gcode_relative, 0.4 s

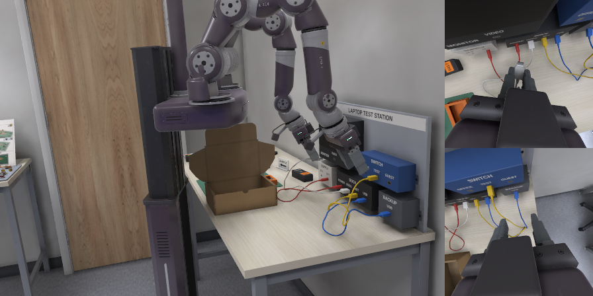R 458 -182 211, 44 16 -88, 34 -94 0, 51. L 375 113 169, 45 -3 -89, -5 -100 1, 20. Base. Camera 219 -1294 540, -12 97 -22, 99 11 -7

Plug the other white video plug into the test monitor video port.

T2 G91 G1 X14.7 Y23.1 Z15.0 A-0.1 B-0.1 C14.8 S0.3
